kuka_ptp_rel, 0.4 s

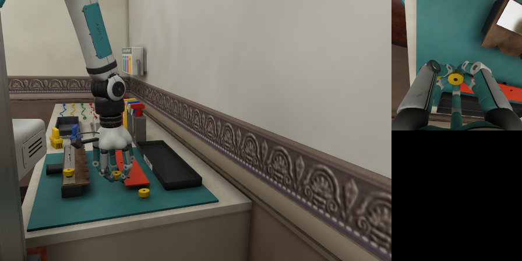R joints 40 23 137 4 16 -19, 346 -230 78, 7 -4 -100, 91 -41 8, 24, tips 0 -20 146, 16 -7 146, 9 16 146, -13 17 147, -21 -6 147. Torso joints 739. Camera -502 -309 411, 96 -17 -23, -17 -99 3

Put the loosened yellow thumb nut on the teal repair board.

PTP_REL {A1 3.50, A2 8.40, A3 -3.58, A4 -0.71, A5 -1.34, A6 12.98}
GRIP(8.9)
SET_index({index_x 1.2, index_y 1.1, index_z 1.1})
SET_ring({ring_x -0.1, ring_y -0.1, ring_z -1.0})
